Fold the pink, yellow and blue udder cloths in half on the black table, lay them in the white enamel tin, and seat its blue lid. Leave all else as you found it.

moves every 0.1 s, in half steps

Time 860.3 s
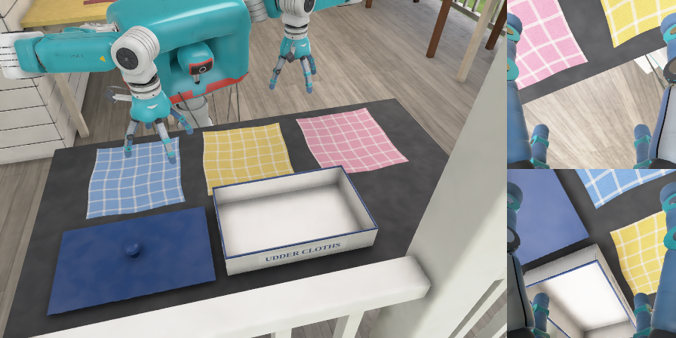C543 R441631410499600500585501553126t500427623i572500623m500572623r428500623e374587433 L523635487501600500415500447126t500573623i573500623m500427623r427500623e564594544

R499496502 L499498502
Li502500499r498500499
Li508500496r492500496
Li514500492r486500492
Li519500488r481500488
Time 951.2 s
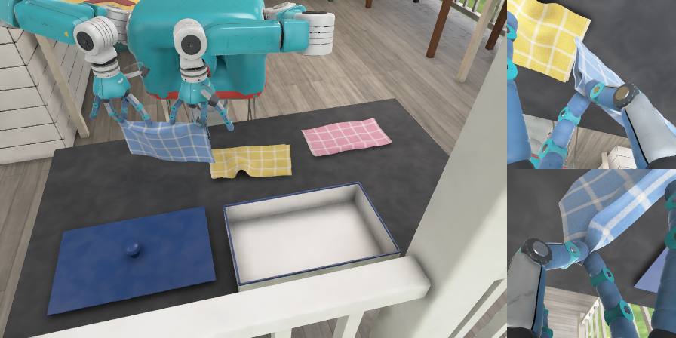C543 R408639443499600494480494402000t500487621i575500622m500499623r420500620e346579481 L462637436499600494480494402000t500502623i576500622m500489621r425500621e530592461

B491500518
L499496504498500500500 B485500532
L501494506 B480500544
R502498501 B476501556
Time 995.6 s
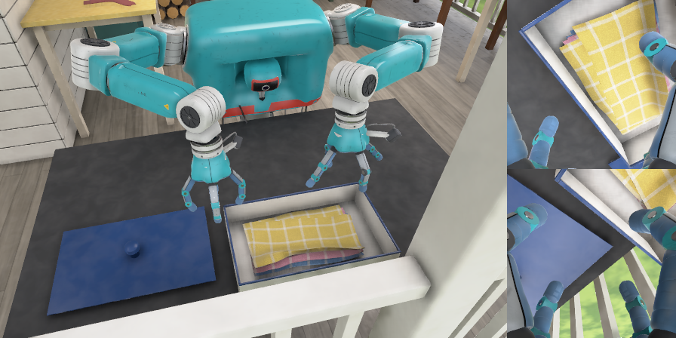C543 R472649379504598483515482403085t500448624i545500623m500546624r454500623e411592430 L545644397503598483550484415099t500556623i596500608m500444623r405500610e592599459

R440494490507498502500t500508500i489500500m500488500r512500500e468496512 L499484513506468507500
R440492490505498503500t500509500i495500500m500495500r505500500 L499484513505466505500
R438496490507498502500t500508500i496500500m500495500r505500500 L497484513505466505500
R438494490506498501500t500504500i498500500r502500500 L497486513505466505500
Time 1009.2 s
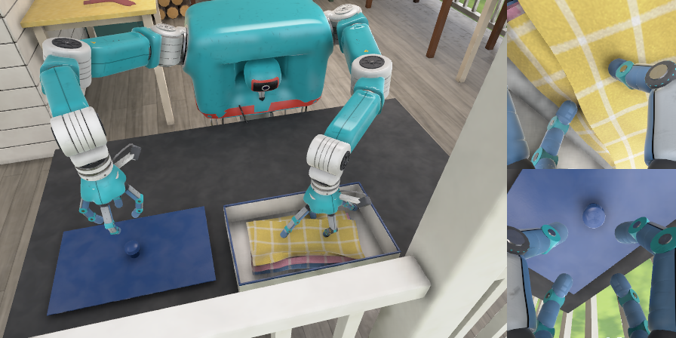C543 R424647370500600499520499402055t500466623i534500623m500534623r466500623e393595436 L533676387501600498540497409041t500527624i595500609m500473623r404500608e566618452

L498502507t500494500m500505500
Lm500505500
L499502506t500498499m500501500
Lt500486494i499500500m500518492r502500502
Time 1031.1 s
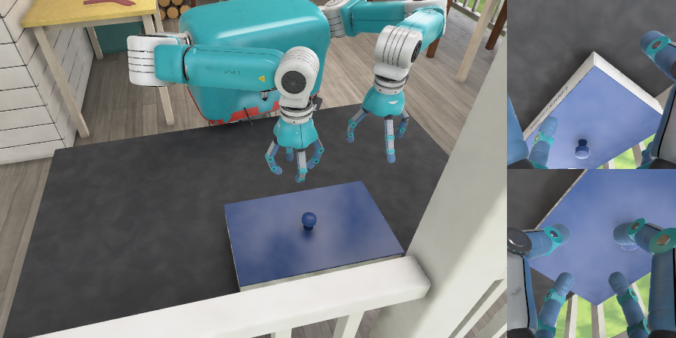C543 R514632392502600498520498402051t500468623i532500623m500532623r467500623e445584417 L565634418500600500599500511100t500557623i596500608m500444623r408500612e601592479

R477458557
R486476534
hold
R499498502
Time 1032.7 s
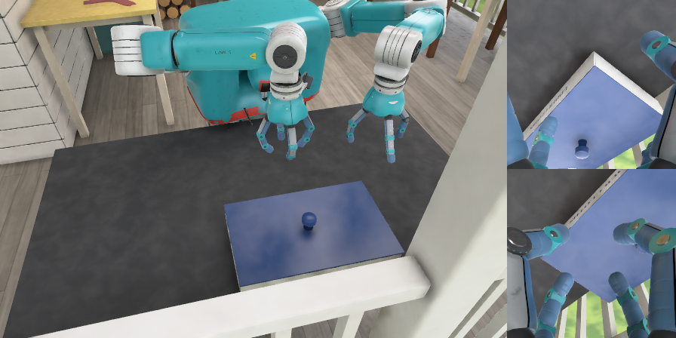C543 R511627400501600498520498402051t500468623i532500623m500532623r467500623e440580418 L565634418500600500599500511100t500557623i596500608m500444623r408500612e601592479

hold
hold
hold
hold
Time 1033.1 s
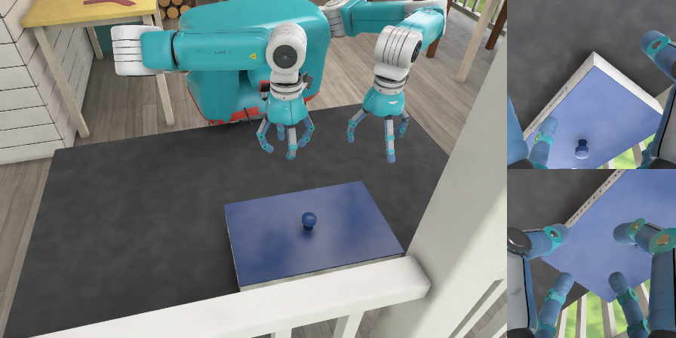C543 R511627400501600498520498402051t500468623i532500623m500532623r467500623e440580418 L565634418500600500599500511100t500557623i596500608m500444623r408500612e601592479

done
